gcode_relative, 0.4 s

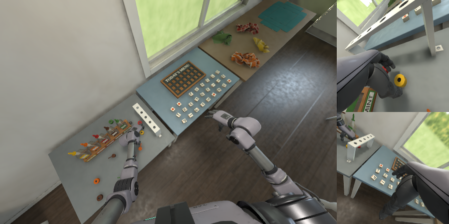R 350 -330 1092, 0 0 -100, 91 42 0, 96, tips 15 -12 123, 26 105 124, 5 106 125, -16 106 122, -40 102 103. L 455 181 812, 0 0 -100, -87 50 0, 58, tips 15 -10 124, 24 -83 125, 5 -84 125, -11 -40 66, -27 -38 59. Base. Camera 215 -11 1789, 35 -7 -93, -20 -98 0

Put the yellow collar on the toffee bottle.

T2 G91 G1 X0.9 Y-1.4 Z-15.1 A0.0 B0.0 C0.0 S48.2
T2 M100 (thumb) 0.1 -4.3 0.0
T2 M100 (index) -0.3 5.1 0.0
T2 M100 (middle) 0.0 4.5 0.1
